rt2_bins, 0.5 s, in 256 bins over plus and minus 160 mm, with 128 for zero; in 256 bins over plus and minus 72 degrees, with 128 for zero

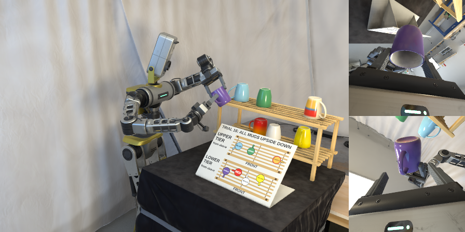R 522 -182 356, 16 90 41, -66 41 -64, 102. L 523 -107 394, 64 -37 -67, 76 17 62, 77. Base. Camera 1241 -1745 784, -49 82 -29, 85 52 3

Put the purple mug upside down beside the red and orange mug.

0 136 135 126 129 132 128 19 132 132 138 127 125 128 102 128 128 128
